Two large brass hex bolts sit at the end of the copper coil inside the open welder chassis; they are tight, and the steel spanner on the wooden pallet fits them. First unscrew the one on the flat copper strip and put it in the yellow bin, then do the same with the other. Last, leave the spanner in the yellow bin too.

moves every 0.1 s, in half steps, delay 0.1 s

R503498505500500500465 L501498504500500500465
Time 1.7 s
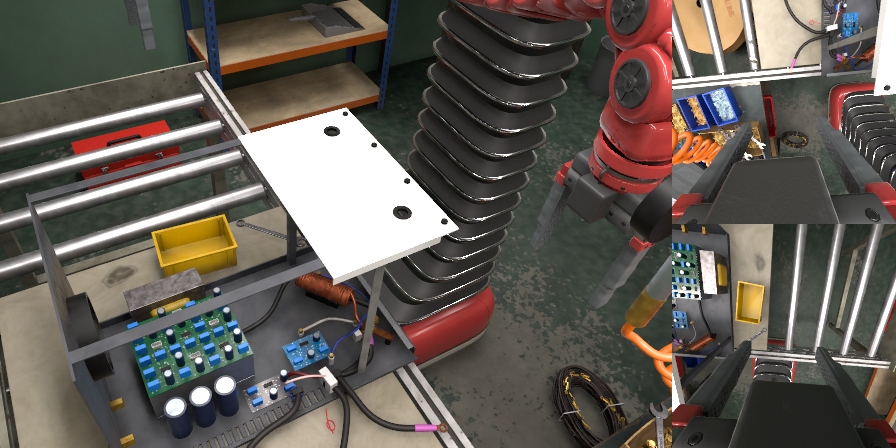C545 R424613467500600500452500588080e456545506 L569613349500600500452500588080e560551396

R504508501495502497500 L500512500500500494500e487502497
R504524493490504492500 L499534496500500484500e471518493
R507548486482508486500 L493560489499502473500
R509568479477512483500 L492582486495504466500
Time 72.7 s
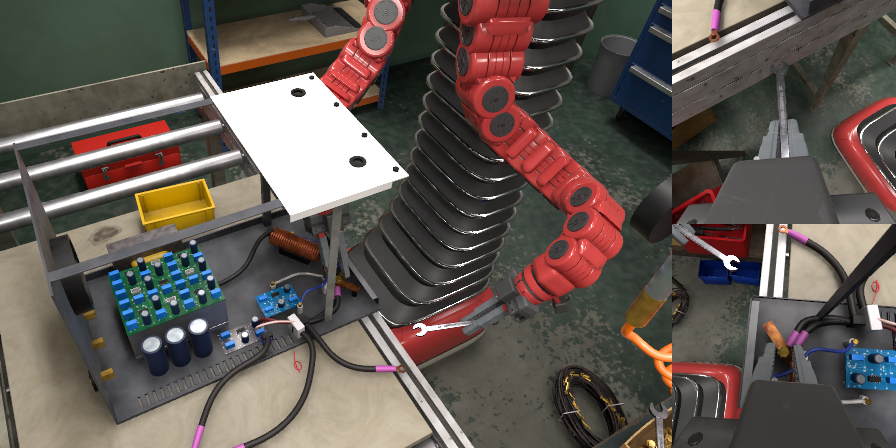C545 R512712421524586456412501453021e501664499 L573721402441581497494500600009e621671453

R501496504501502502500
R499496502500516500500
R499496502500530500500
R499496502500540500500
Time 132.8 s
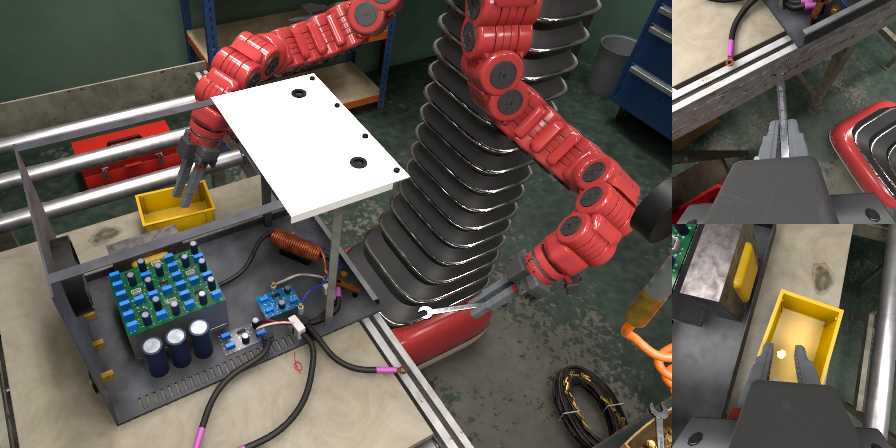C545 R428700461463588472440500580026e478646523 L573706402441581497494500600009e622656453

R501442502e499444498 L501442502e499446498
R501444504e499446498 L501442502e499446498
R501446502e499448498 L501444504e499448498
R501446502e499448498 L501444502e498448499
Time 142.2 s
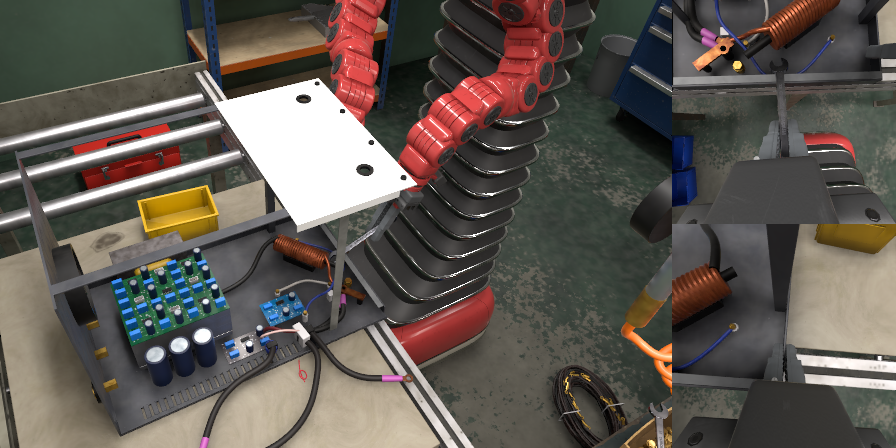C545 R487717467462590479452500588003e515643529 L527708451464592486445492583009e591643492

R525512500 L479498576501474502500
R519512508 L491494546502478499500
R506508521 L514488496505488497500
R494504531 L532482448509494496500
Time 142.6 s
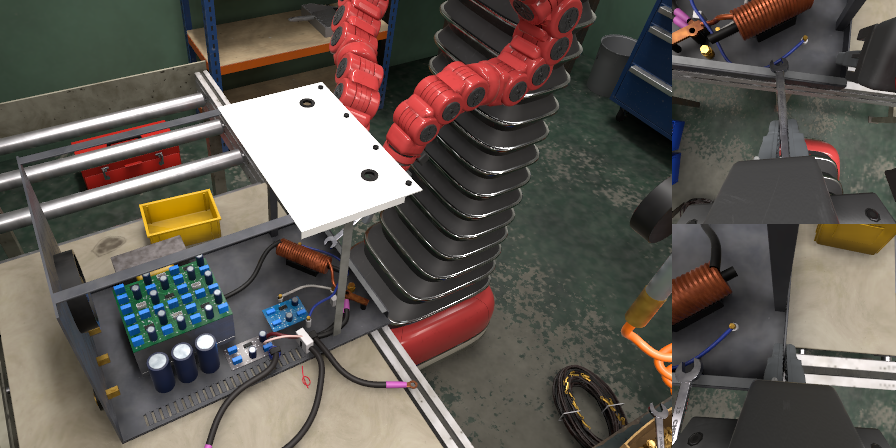C545 R488717465461589478452500588003e516644529 L524708461466592480433491574009e590643499

R484502540 L542476425509498494500
R476498542 L543474420507500494500
R480496532 L536478439
L521486463501500498500
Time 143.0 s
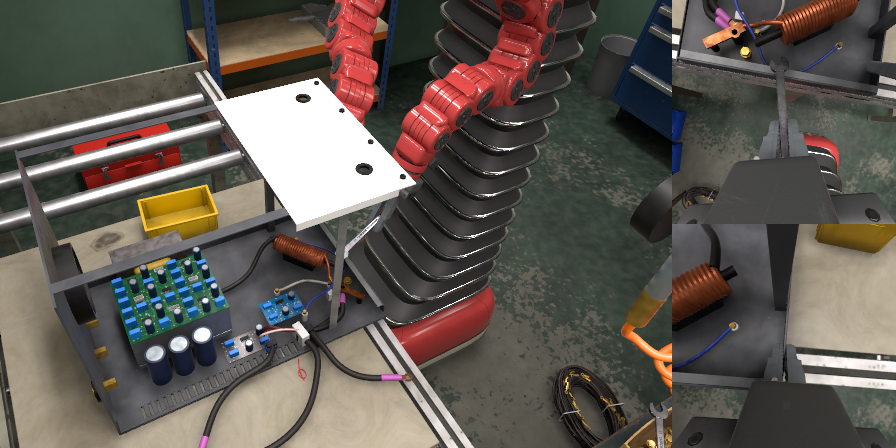C545 R486717470462590479452500587003e513644533 L530705450469594485432489573009e587643495

R497496503
hold
R502496493
L499498498
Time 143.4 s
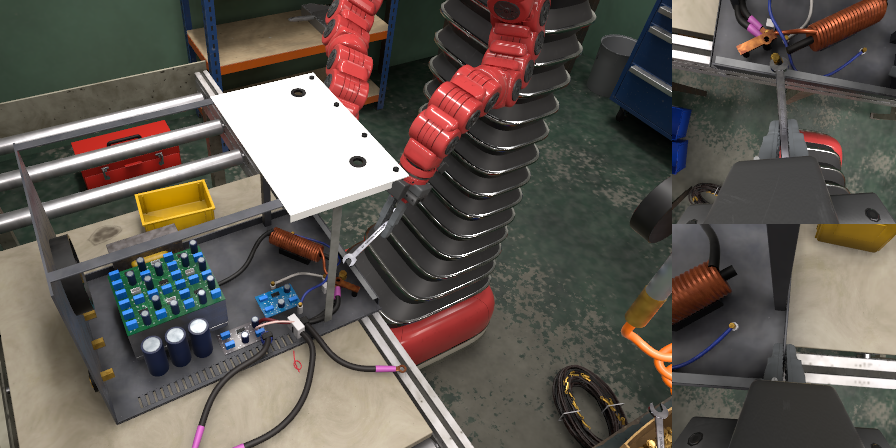C545 R484717473463591480452500588003e512643534 L533703446470594486432490573009e586642493

hold
hold
hold
L501498502
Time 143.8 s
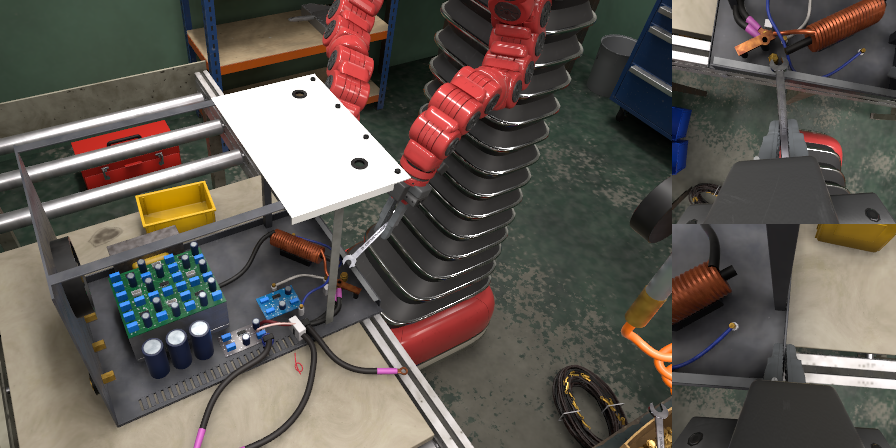C545 R485717472463591480452500588003e512643534 L533704445470594486432489573009e586642492

hold
R496496501 L501498504
hold
hold
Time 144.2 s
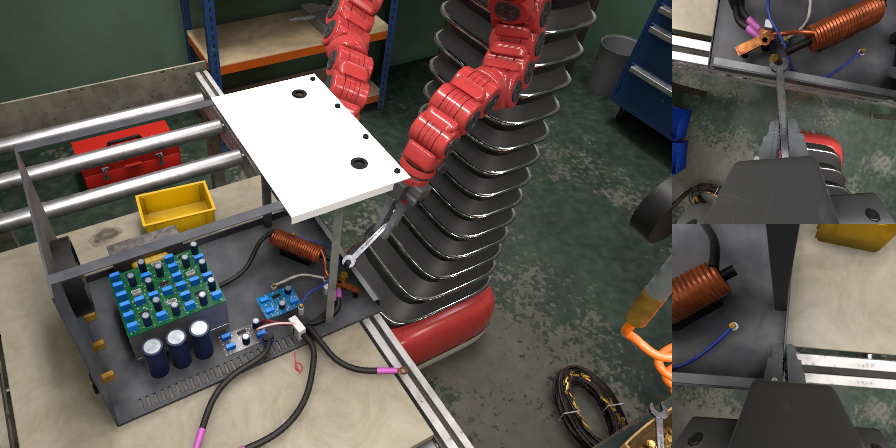C545 R485717472463591480452500588003e512643534 L533704446470594486432489573009e586642492

hold
L500498500500502500500
L504500493502512499500
L508500483504522499500
L513500472506532498500
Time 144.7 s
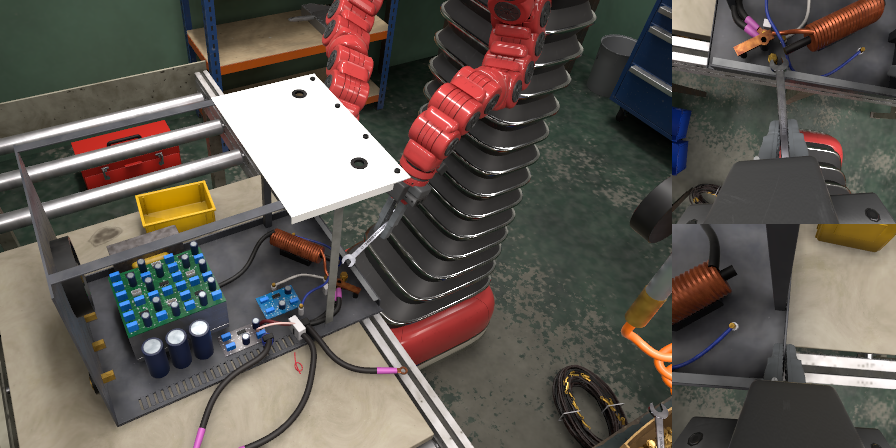C545 R485717472463591480452500588003e512643534 L533704446470594487434489574009e586643492

L516500467507538496500
L522500465509542496500
L521500463509544496500
L520500468507540496500e514488412
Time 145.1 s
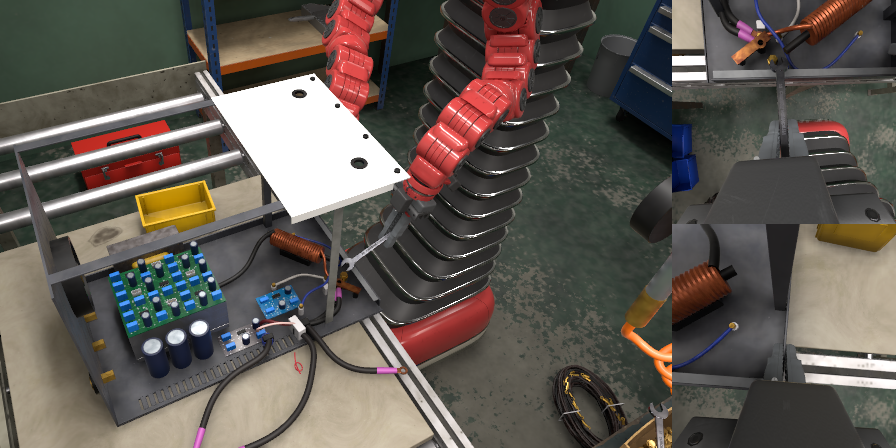C545 R485717472463591480452500588003e512643534 L535704440470595498451486586009e586643480

L515498471505534497500e518484419
L508502481503520497500e512488443
L496502486
L491506496498502501500
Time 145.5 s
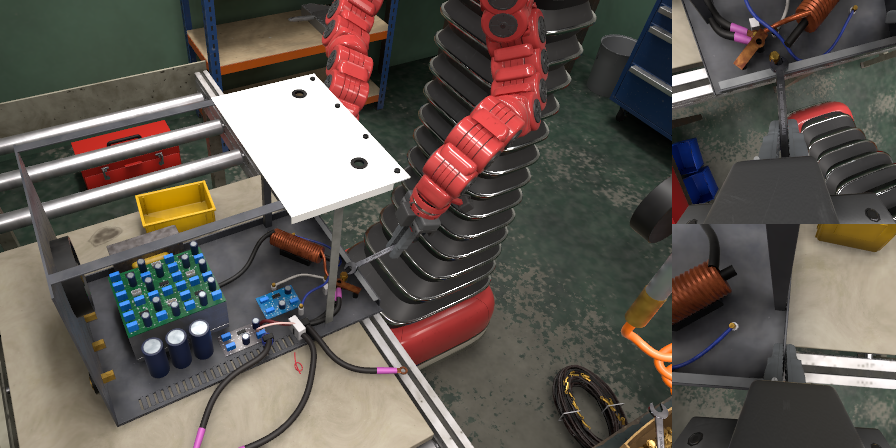C545 R485717472463591480452500588003e512643534 L538705434472596508470483594009e589640466

L491508498497500503500
L494512500496500507500
L496512499495500512500
L498510501
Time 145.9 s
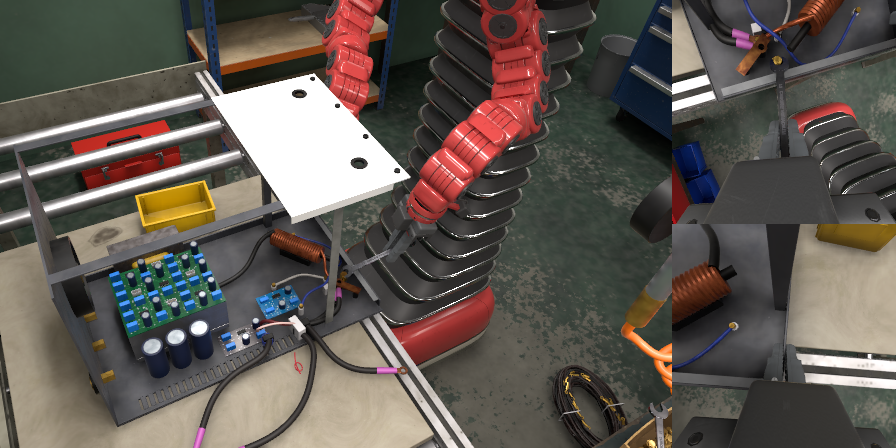C545 R485717472464591480452500588003e512643534 L536707433471595507472484595009e588641465

hold
hold
hold
L501498498500498500500
L504498491500496500500
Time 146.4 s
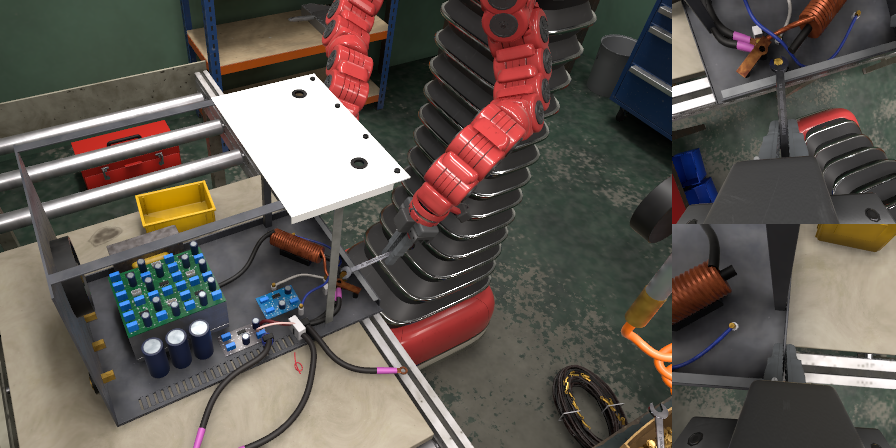C545 R485717472464591480452500588003e511643534 L536708433467594505472485595009e590642467

L505498486500492500500
L504496482498490499500
L504496484
hold
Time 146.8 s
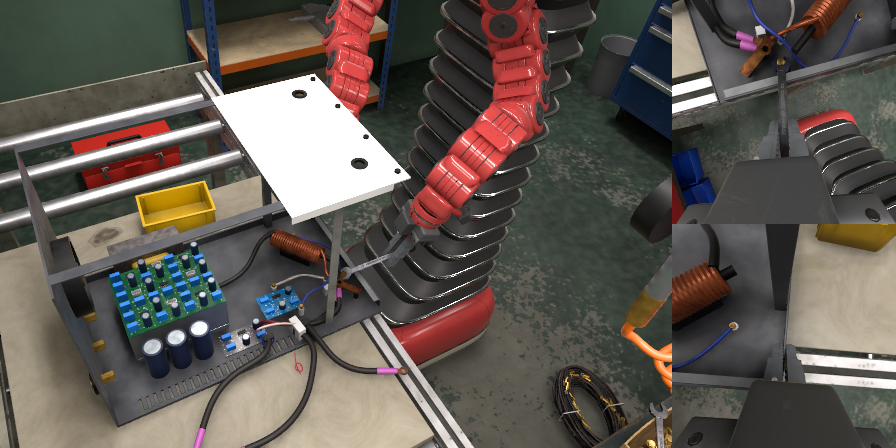C545 R485717472464591480452500588003e512643534 L536708431467594506470483594010e590642466

hold
hold
R500498500 L495498526498484499500
R507500494 L486498557498474499500
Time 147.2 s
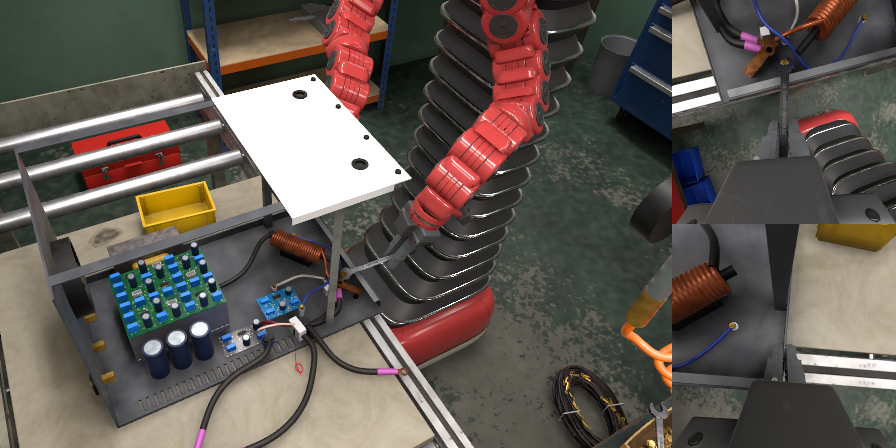C545 R485717471464591480452500587003e512643534 L536708431467594505469484594011e590642466

R512502491 L478498582498468501500
R517504485 L474498590501470502500
R503498497498500499500 L501498496500502500500
R505498495498500499500 L504498491500506500500
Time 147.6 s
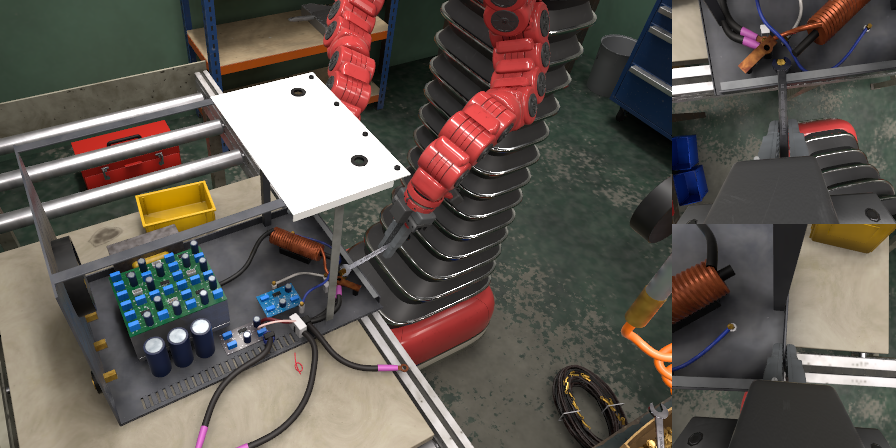C545 R483717474461591484453495588004e512643534 L534708438468595496455488588011e589643478

hold
L500498500
hold
R501498502500502500500
